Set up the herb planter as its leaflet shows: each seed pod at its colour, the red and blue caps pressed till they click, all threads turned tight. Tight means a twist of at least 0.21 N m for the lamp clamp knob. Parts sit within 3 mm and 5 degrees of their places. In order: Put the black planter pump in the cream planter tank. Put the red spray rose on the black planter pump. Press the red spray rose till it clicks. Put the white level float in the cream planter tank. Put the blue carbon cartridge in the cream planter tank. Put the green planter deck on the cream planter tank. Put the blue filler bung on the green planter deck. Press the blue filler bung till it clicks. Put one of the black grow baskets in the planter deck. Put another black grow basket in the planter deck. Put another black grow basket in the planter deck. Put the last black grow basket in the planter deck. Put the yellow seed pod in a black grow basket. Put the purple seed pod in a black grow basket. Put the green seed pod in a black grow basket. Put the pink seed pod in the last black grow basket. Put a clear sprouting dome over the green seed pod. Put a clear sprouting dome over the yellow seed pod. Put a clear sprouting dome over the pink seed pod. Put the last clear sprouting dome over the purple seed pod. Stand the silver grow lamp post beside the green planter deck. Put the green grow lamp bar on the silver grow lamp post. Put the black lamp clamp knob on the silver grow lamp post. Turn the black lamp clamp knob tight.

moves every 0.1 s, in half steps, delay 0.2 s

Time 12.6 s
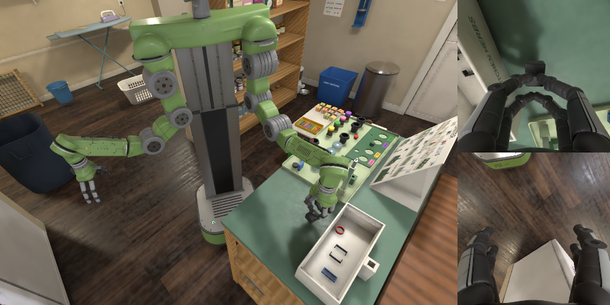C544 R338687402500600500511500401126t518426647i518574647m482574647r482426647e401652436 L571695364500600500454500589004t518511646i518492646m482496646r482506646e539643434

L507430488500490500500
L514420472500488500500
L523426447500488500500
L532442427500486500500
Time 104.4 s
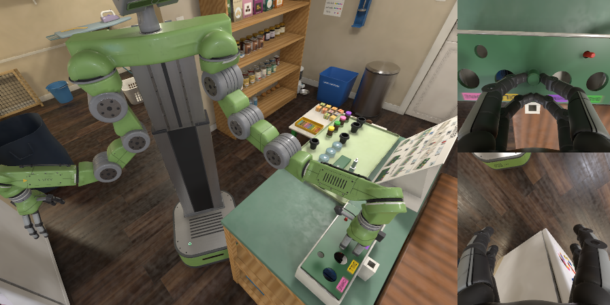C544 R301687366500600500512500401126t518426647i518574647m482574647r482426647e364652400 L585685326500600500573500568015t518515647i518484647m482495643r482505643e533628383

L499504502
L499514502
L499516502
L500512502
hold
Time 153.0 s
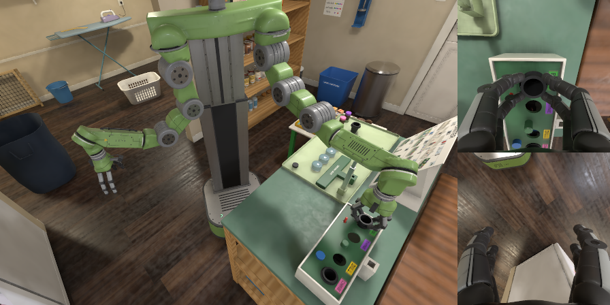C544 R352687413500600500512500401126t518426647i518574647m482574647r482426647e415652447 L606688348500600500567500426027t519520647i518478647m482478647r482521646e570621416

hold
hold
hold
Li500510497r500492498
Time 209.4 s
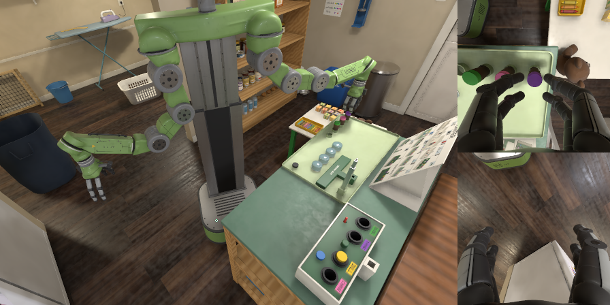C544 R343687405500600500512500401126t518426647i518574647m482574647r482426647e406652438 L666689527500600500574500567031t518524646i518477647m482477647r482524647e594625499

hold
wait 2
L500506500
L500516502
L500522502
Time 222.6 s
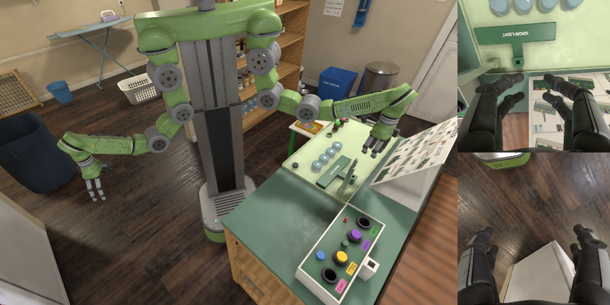C544 R343687405500600500512500401126t518426647i518574647m482574647r482426647e406652438 L640669422500600499580500560031t519523646i518476646m482477646r482524646e574633453

L509510609
L505510610502496500500
L501510609
L499512607500496500500
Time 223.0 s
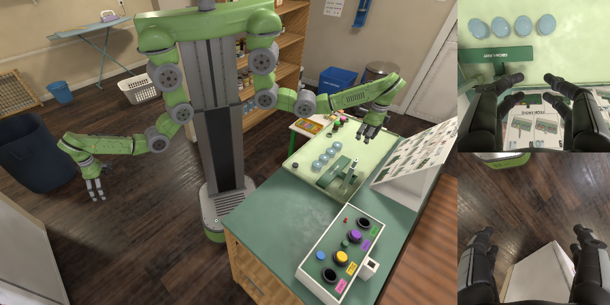C544 R343687405500600500512500401126t518426647i518574647m482574647r482426647e406652438 L643671445500600500579500562031t519523646i518476646m482477646r482524646e572634464

L497514608
L497514610502498500500
L497512610502496500500
L497514608
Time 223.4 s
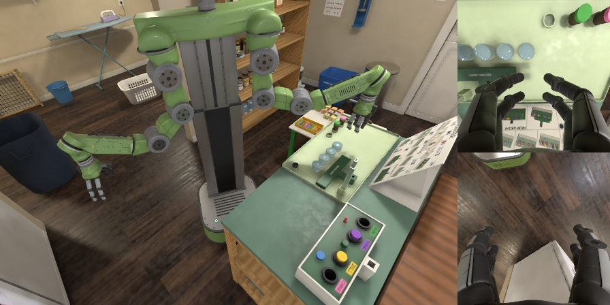C544 R343687405500600500512500401126t518426647i518574647m482574647r482426647e406652438 L642674472500600499577500564031t519523646i518476646m482477646r482524646e569636473

L497518608
L498522605502496500500
L499534591
L499546572502498500500
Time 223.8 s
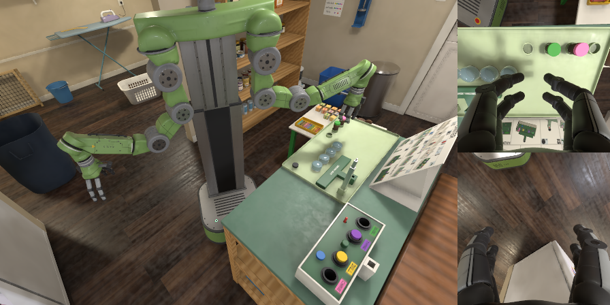C544 R343687405500600500512500401126t518426647i518574647m482574647r482426647e406652438 L642677492500600500576500565031t519523646i518476646m482477646r482524646e569638481

L498546542
L499538515
L500520502
hold
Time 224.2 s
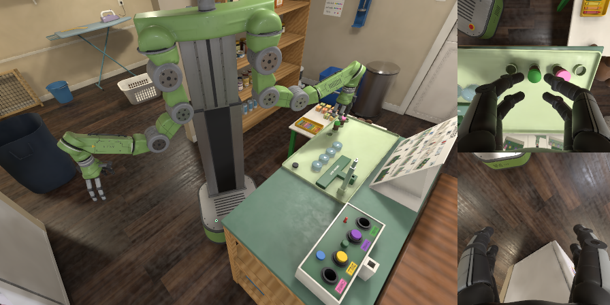C544 R343687405500600500512500401126t518426647i518574647m482574647r482426647e406652438 L642688505500600500575500566031t519523646i518476646m482477646r482524646e569642485

hold
L498500500
hold
hold
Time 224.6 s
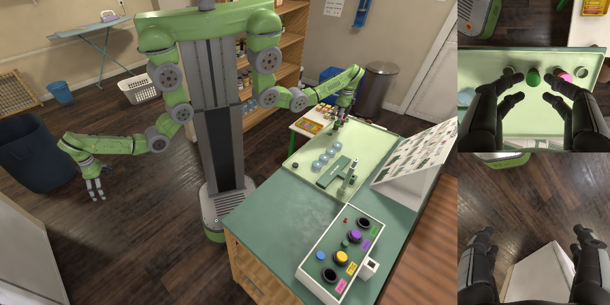C544 R343687405500600500512500401126t518426647i518574647m482574647r482426647e406652438 L641688505500600500575499566031t519523646i518476646m482477646r482524646e569642485

hold
hold
hold
L497500497
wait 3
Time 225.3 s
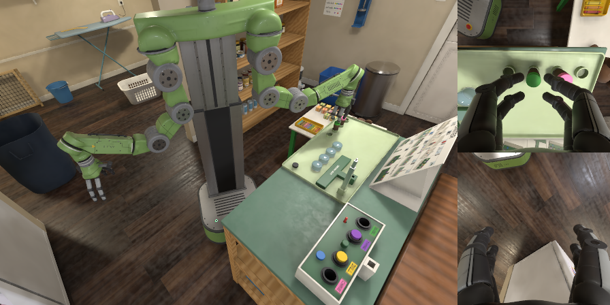C544 R343687405500600500512500401126t518426647i518574647m482574647r482426647e406652438 L641688505501600500575499566031t519523646i518476646m482477646r482524646e569643485

L500508500
L501516498
L501524498
L500526500
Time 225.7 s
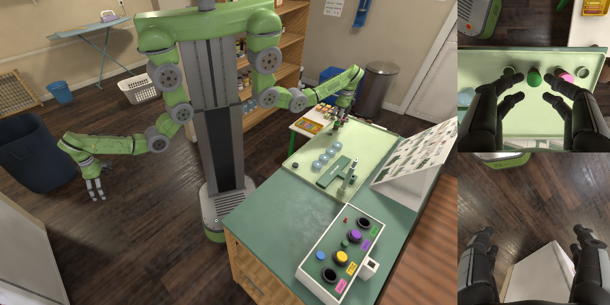C544 R343687405500600500512500401126t518426647i518574647m482574647r482426647e406652438 L641690505500600500575500566031t519523646i518476646m482477646r482524646e569643484

L498526500
L498522500
hold
L500502500
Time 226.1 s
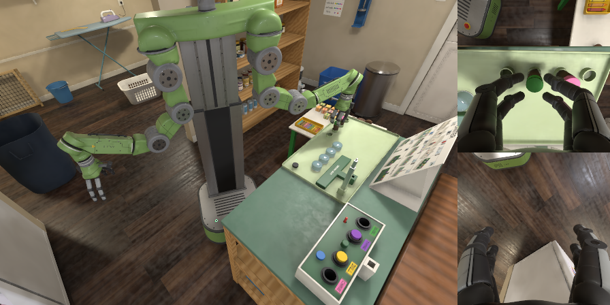C544 R343687405500600500512500401126t518426647i518574647m482574647r482426647e406652438 L641695504500600500575500566031t519523646i518476646m482477646r482524646e568646484

L500500500
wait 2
L500498502t500498500i500502500m500502500r500498500
L501498504t500496500i500504500m500504500r500496500
Lt500496500i500504500
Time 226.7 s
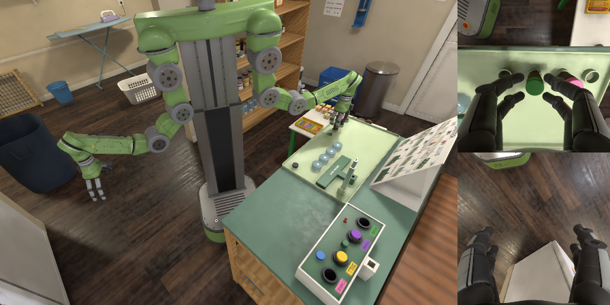C544 R343687405500600500512500401126t518426647i518574647m482574647r482426647e406652438 L642696504500600500575499566031t519523646i518476646m482477646r482524646e568646484

Lt500496500i500504500m500504500r500496500
Lt500496500i500504500m500504500r500496500
Lt500496500i500504500m500504500r500496500
Lt500496500i500504500m500504500r500496500
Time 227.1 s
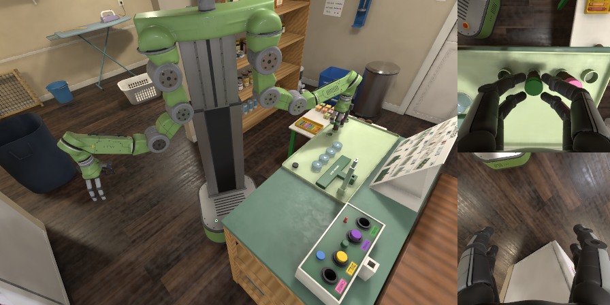C544 R343687405500600500512500401126t518426647i518574647m482574647r482426647e406652438 L642696505500600500575499566020t519518646i518482646m482482646r482519646e568646484

Lt500496500i500504500m500504500r500496500
Lt500496500i500504500m500504500r500496500
Lt500496500i500504500m500504500r500496500
L498500500i500504500m500504500r500496500
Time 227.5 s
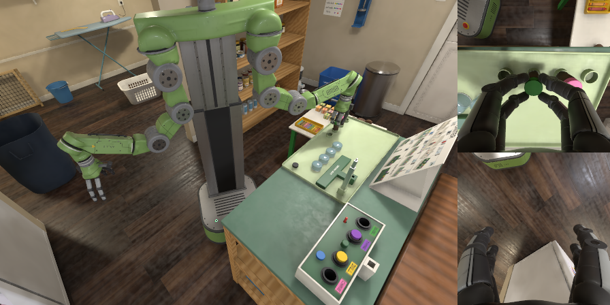C544 R343687405500600500512500401126t518426647i518574647m482574647r482426647e406652438 L642696505500600500575499566011t519513646i518486646m482486646r482514646e568646484

Lt500498499i500504499m500503499r500497499
Lt500497498i500505498m500505498r500496498
hold
L500488500m500504498
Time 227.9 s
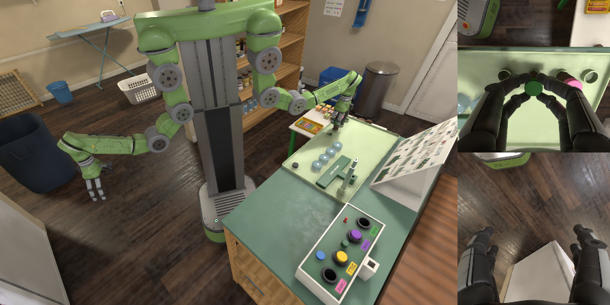C544 R343687405500600500512500401126t518426647i518574647m482574647r482426647e406652438 L642696505500600500575499566007t519511646i518488646m482488646r482512646e568646484

L500466500i500503498
L499448486
L500436463
L499442434i500504499
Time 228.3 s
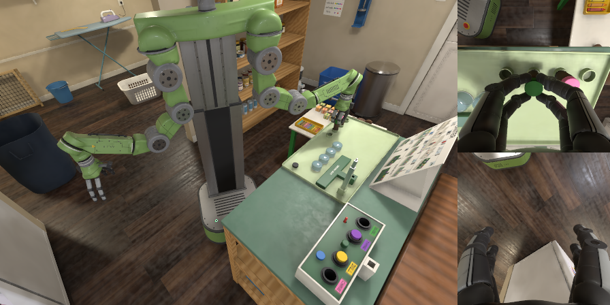C544 R343687405500600500512500401126t518426647i518574647m482574647r482426647e406652438 L642690504501600500575499566006t519511646i518488646m482489646r482512646e568644484

L497458410
L499474400
L500482395
L498486394e498486464
